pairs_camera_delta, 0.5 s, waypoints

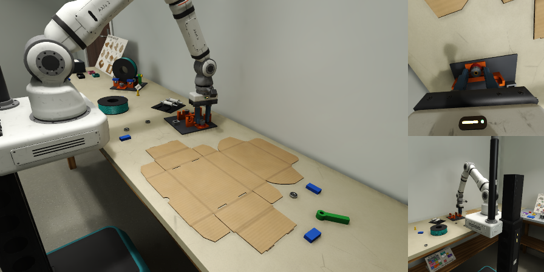R -7 -69 1072, -5 89 46, -88 18 -44, 35. Base. Camera 1294, 5 -89 -46

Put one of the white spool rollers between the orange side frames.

position x=-23 y=-62 z=+8 rotation rx=+0.3 ry=-4.0 rz=-2.2 grip=-7
